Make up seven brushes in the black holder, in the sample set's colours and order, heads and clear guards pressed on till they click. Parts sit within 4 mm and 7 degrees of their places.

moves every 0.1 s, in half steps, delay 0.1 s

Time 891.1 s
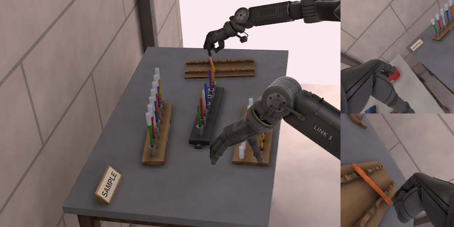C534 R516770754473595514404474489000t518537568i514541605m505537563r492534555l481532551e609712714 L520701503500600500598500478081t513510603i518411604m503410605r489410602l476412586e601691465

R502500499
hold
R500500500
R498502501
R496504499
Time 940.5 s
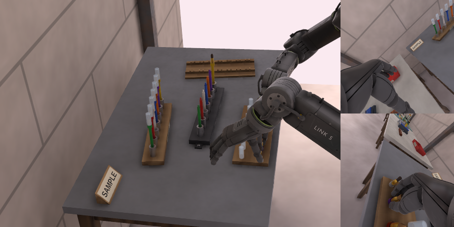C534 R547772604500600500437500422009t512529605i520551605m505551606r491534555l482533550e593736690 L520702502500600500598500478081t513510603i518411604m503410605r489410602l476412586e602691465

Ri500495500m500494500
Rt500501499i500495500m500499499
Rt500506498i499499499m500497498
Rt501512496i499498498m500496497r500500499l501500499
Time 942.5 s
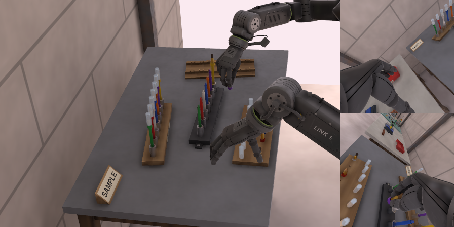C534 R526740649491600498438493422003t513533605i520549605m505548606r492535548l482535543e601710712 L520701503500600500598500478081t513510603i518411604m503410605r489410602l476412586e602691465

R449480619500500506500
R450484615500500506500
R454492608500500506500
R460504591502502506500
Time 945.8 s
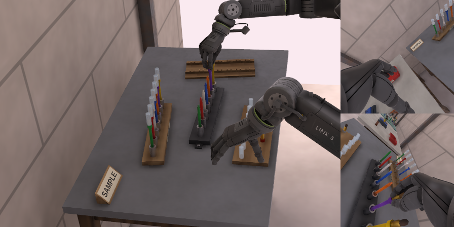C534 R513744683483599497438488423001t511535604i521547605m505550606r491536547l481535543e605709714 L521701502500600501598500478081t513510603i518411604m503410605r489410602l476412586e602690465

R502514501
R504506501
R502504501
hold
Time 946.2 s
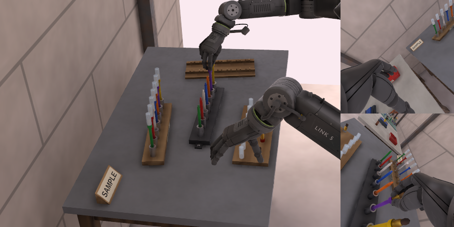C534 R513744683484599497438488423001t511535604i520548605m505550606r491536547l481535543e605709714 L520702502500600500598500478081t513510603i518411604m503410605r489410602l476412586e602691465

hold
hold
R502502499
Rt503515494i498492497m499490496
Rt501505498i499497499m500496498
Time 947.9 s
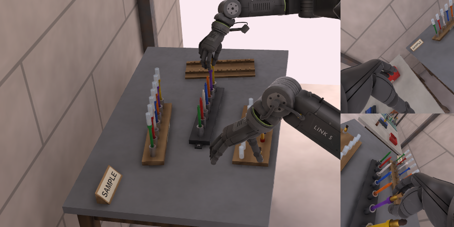C534 R513742683485599498438488422023t512522604i520557606m505557605r491534554l482533549e605708714 L520701503500600500598500478081t513510603i518411604m503410605r489410602l476412586e602691465

R529414469501504496500l501500501
R551450445500508494500
R570494421500512494500
R583532407500514492500
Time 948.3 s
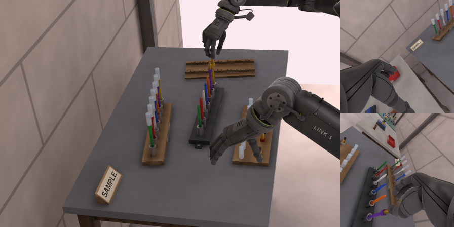C534 R519730677487599499435490425022t512522604i520557606m505557605r491534555l482533550e607703716 L520701503500600500598500478081t513510603i518411604m503410605r489410602l476412586e602691465

R586550402497516490500e540496510
R586560402497516490500
R584566405497516490500
R581570408499514490500
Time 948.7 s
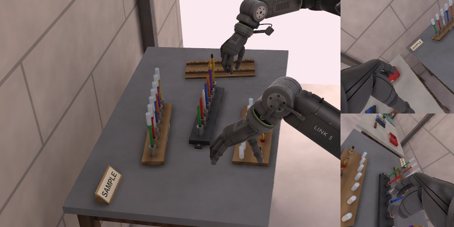C534 R533738660492600500427494431022t512522604i520557606m505557605r491534555l482533550e614703718 L520701503500600500598500478081t513510603i518411604m503410605r489410602l476412586e602691465

R579572410499514490500
R576574413499514490500
R572576421497514490500
R559572434498510492500
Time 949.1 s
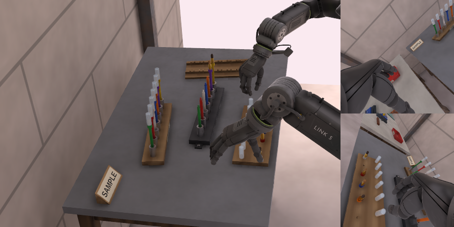C534 R547750645498600500422498438022t512522604i520557606m505557605r491534555l482533550e615708716 L520701503500600500598500478081t513510603i518411604m503410605r489410602l476412586e601691465

R545564451499506496500
R527544470
R513524486
hold
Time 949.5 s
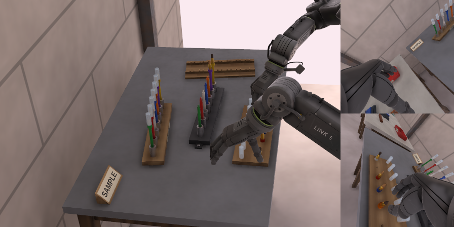C534 R554760637500600500419500441022t512522604i520557606m505557605r491534555l482533550e615717713 L520701503500600500598500478081t513510603i518411604m503410605r489410602l476412586e601691465

hold
hold
R500518500
R500536500
R500550500
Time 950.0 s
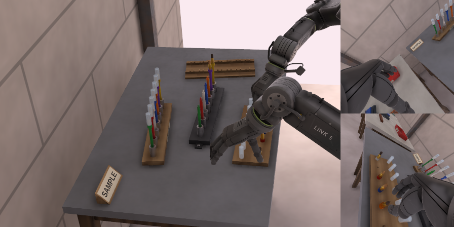C534 R554761637500600500419500441022t512522604i520557606m505557605r491534555l482533550e615718713 L520701502500600500598500478081t513510603i518411604m503410605r489410602l476412586e602691465

R501552502
R501546502
R502536501
R502522499
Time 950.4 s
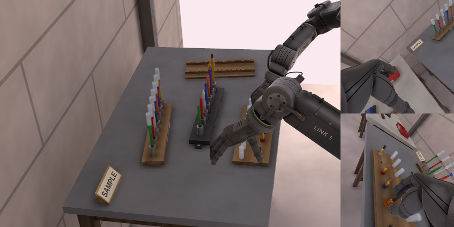C534 R554770637500600500419500441022t512522604i520557606m505557605r491534555l482533550e616721711 L520701503500600500598500478081t513510603i518411604m503410605r489410602l476412586e602691465

hold
R502504499
Rt500502500i500497500m500497500
Rt500504500i500494500m500495500
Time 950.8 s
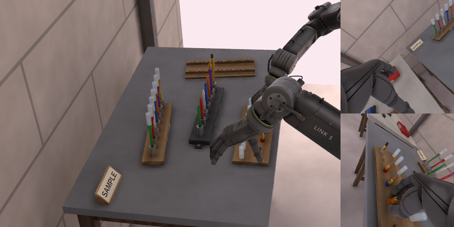C534 R554772637500600500419500441022t512522604i520557606m505557605r491534555l482533550e617722711 L520701502500600500598500478081t513510603i518411604m503410605r489410602l476412586e602691465

Rt500504500m500495500
Rt500504500i500494500m500495500
Rt500504500i500494500m500495500
Ri500494500m500495500
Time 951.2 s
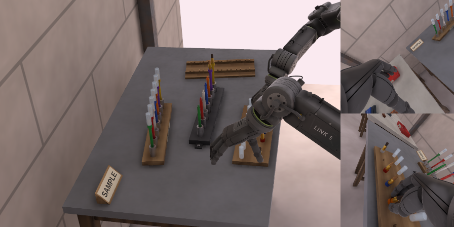C534 R554772637500600500419500441011t513526604i520550606m505551605r491534555l482533550e617722711 L520701502500600500598500478081t513510603i518411604m503410605r489410602l476412586e602691465

Rt500504500i500494500m500495500
Rt500504500i500495499m500495500
Rt500501500i499497499m500499499
Rt501505498i499496498m500497498r500500499
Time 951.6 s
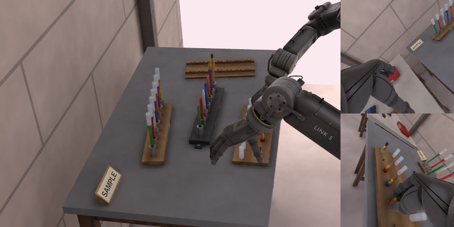C534 R554772637500600500419500441004t512528605i521545606m505547606r491534555l482533550e617722711 L520701502500600500598500478081t513510603i518411604m503410605r489410602l476412586e602691465

Rt501510497i498495498m499495497r500500497l500500498
Rt501509497i499496498m500496498
R501498502t501506498i499497499
R502482501m500496498r500500498l501500498
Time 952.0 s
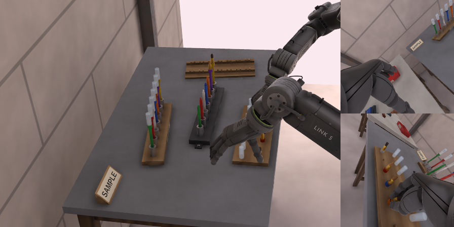C534 R554772637500600500419500441003t512530604i520544605m505547606r491534553l482533548e617722711 L520701502500600500598500478081t513510603i518411604m503410605r489410602l476412586e602691465

R501460502r500500498
R492432508501500502500r500500498l501500498
R478414518501500504500
R459406532500500506500r500501498l500501499
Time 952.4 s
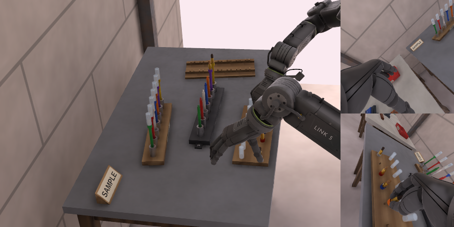C534 R553764638499600500419499441004t513529604i520545606m505547605r491534551l483533546e616719712 L520701503500600500598500478081t513510603i518411604m503410605r489410602l476412586e602691465

R442410545500500508500i499496498l500501499
R428420557500500508500
R422428563501500510500r500501499l500501499
R416438566501500510500t501506498m500495498r500501499
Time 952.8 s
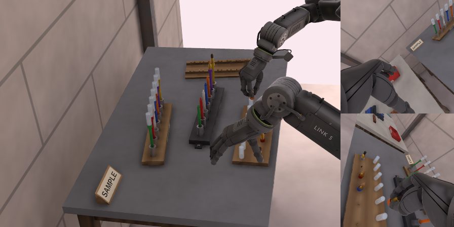C534 R543749645495600500419496441003t513529604i520544605m505547605r492535550l482534545e613712715 L520701503500600500598500478081t513510603i518411604m503410605r489410602l476412586e602691465

R411446569501500510500t501507498
R408454572501500510500t501508498i499496499r500501498l500500499e471478500
R408460572503502510500m499495497
R409470570503502510500
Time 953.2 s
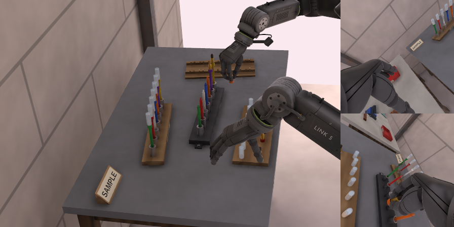C534 R527739657490599501420492441003t513530604i520544605m506547606r492536548l482535544e609707715 L520701503500600500598500478081t513510603i518411604m503410605r489410602l476412586e602691465

R414480567502500508500m499494497
R427496559502500506500
R442510547
R464514528
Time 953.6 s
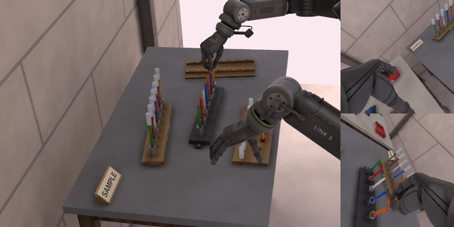C534 R512736668486599501420489441003t513530604i520544606m505547605r492536547l482535543e603706714 L520701503500600500598500478081t513510603i518411604m503410605r489410602l476412586e602691465

hold
R497504503501500502500
hold
hold
hold
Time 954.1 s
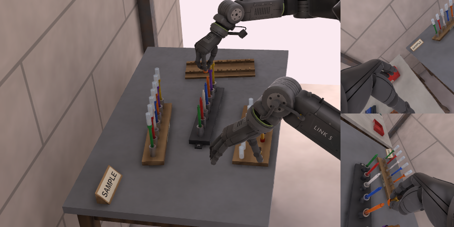C534 R509738671485599501420489441003t513530604i520544606m505547605r492536547l482535543e601707713 L520701503500600500598500478081t513510603i518411604m503410605r489410602l476412586e601691465

R508506498
R511510495501500502500
R511516495
R506520498
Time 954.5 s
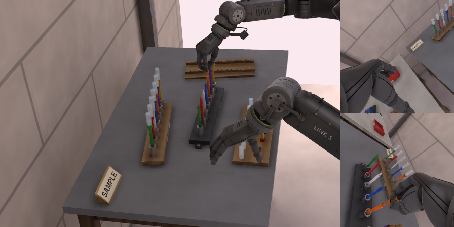C534 R510739670485599502420489441003t513530604i520544606m505547605r492536547l482535543e601708713 L520701503500600500598500478081t513510603i518411604m503410605r489410602l476412586e601691465

R504520499
R502520499
R502520501
R503518503
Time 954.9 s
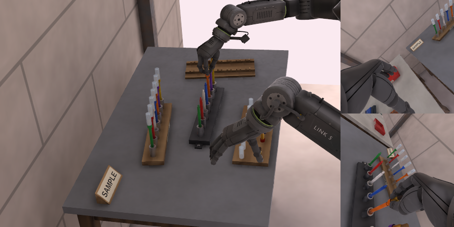C534 R510742670484599502420488441003t513530604i520544606m505547605r492536547l482535543e602709713 L520701503500600500598500478081t513510603i518411604m503410605r489410602l476412586e601691465

R503514503
hold
hold
Rt500508498l500501499
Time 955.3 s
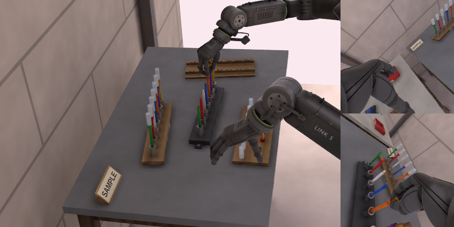C534 R510743671484599502420488441003t513530604i520544605m505547605r492536547l482535543e603709713 L520701502500600500598500478081t513510603i518411604m503410605r489410602l476412586e602691465

hold
hold
hold
R503516503t501509497i498495498m500492496
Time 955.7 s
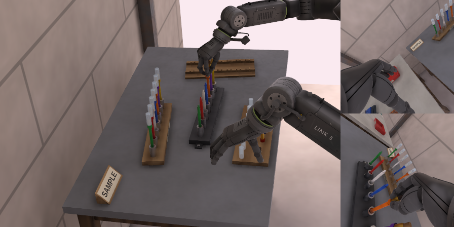C534 R510743671484599502420488441002t512530604i520544605m505547605r492536547l481536542e603709713 L520701502500600500598500478081t513510603i518411604m503410605r489410602l476412586e602691465

R503524505t502516494i498492497m500489494l501499501
R503530505t502518492i498491496m500488493
R502532506t502517493
R499526504
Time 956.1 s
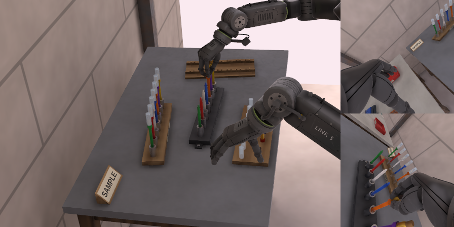C534 R510744671483599502420488441001t511531603i521542605m508548606r492536547l482535543e603710713 L520701502500600500598500478081t513510603i518411604m503410605r489410602l476412586e602691465

R501524504t505517493i497492497m496489495l500501500
R503514503
R503506503
R503504503
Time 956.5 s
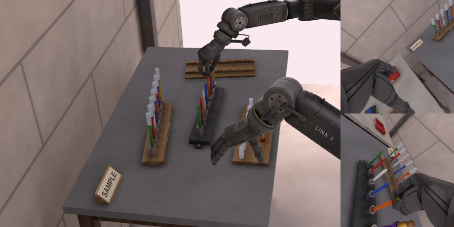C534 R511744671483599502420487441000t508532603i520541605m505549605r492536547l482535543e604710713 L520702502500600500598500478081t513510603i518411604m503410605r489410602l476412586e602691465

hold
hold
Rt505515494i496492496m500488494
hold
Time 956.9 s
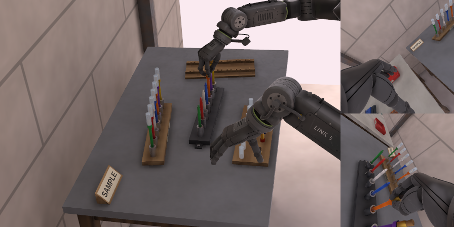C534 R511744671484599502420488441000t509533603i521541605m504548606r492536547l482536543e604710713 L520701502500600500598500478081t513510603i518411604m503410605r489410602l476412586e601691465

hold
hold
R501502502
Rt506515494
Rt505510497i499496497m501493496r500500501l500499501
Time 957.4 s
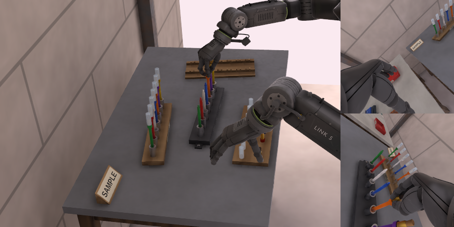C534 R511744671484599501420488441001t509533603i519543605m504548606r492536547l482536543e604710713 L520701502500600500598500478081t513510603i518411604m503410605r489410602l476412586e601691465

R502502499t504498500i501506499m501502498r500497503l500499503
Rt504490502i501512500m501508499r500498505l500498504
Rt503489502i501512501m501508500l501498505
Rt501490502i500511501m501507500r500500503
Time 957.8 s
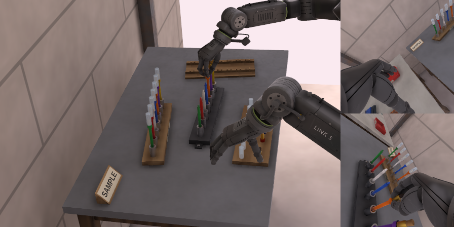C534 R511744671484599502420488441007t512530603i520548604m505552605r492534550l482534546e604710713 L520701503500600500598500478081t513510603i518411604m503410605r489410602l476412586e601691465

Rt500496500i500504500m500502500
Rt500499500r500500502l500500502
R502494501i500499500m500499500
R502468501r500500502l500500501
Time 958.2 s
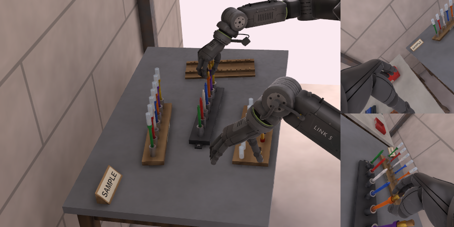C534 R511744671484599502420488441023t513522604i520558605m505557605r492534553l482533549e604710713 L520701503500600500598500478081t513510603i518411604m503410605r489410602l476412586e601691465

R504440499
R513416486499500498500
R527414470
R549448445498500494500
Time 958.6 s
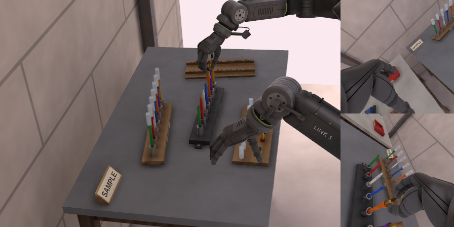C534 R511736671485599502420489441022t513522605i520557605m505557605r492534555l482533550e603707714 L520701503500600500598500478081t513510603i518411604m503410605r489410602l476412586e601691465

R570494423500500492500
R581532410499500490500
R587552406497500490500e515514500
R587562406497500490500
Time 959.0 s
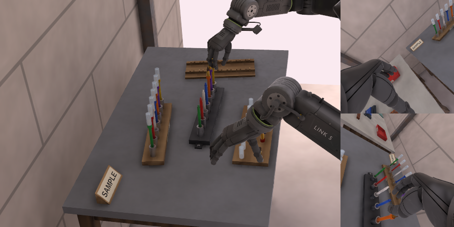C534 R522731659488599502420492441022t513522605i520557605m505557605r492534555l482533550e604705714 L520701503500600500598500478081t513510603i518411604m503410605r489410602l476412586e601691465

R585566409497500490500
R581570410497500488500
R580572412497500488500
R577574415497498490500
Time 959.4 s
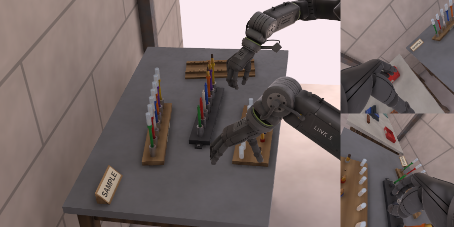C534 R536742643494600501419496442022t513522605i520557605m505557605r492534555l482533550e605710713 L520701503500600500598500478081t513510603i518411604m503410605r489410602l476412586e601691465

R572576421498498492500
R559572434498500494500
R545564451
R528544472499500498500
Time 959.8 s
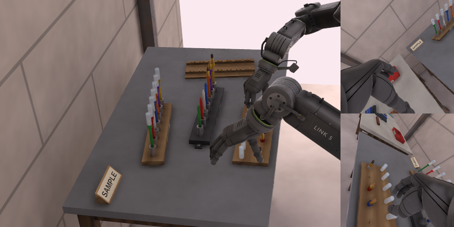C534 R548755629499600500419499441022t513522605i520557605m505557605r492534555l482533550e604721708 L520701502500600500598500478081t513510603i518411604m503410605r489410602l476412586e601691465

hold
hold
hold
hold
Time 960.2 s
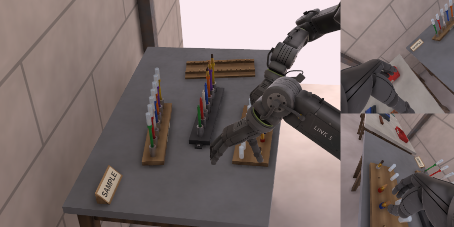C534 R552761626500600500419500441022t513522605i520557605m505557605r492534555l482533550e605725706 L520701502500600500598500478081t513510603i518411604m503410605r489410602l476412586e601691465

hold
hold
hold
hold
